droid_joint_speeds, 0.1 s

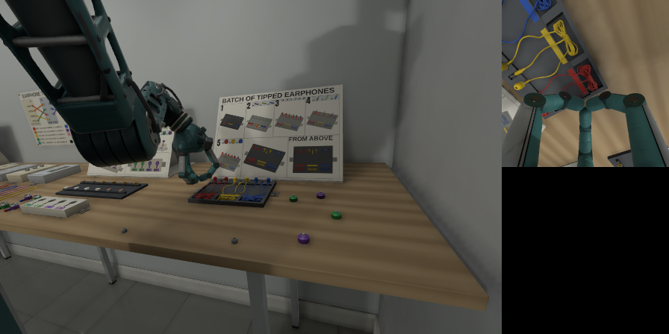R joints -87 25 83 -41 -103 -102, 172 435 43, 0 0 -100, -100 4 0, 5, tips 0 -11 135, 9 5 135, -9 5 135. Torso joints 685. Base. Camera 195 -172 255, 20 93 -30, 97 -24 -10

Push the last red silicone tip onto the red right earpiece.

[0.00, 0.01, -0.02, 0.00, 0.01, 0.00, 0.94, 0.000, 0.000, 0.000, 0.000, 0.000, 0.000, 0.000, 0.000, 0.000, 0.000, 0.000, 0.000, 0.00]
